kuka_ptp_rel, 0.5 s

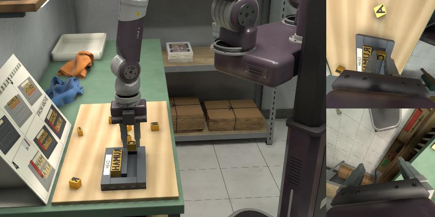R joints -15 8 30 121 0 21 15, 330 -115 200, 0 0 -100, 0 100 0, 94. L joints 74 35 35 99 -1 12 66, 152 513 73, -1 -1 -100, -65 -76 1, 24. Torso joints 799. Base. Camera -659 1138 675, 66 -61 -44, -69 -73 -2

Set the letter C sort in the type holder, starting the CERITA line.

R: PTP_REL {A1 -0.02, A2 -0.77, A3 1.62, A4 -0.99, A5 -0.01, A6 0.14, A7 0.03}
L: PTP_REL {A1 0.04, A2 3.95, A3 -2.61, A4 0.72, A5 -0.19, A6 -2.01, A7 -0.10}
L: GRIP(10.5)
SET_torso({t1 1.3})
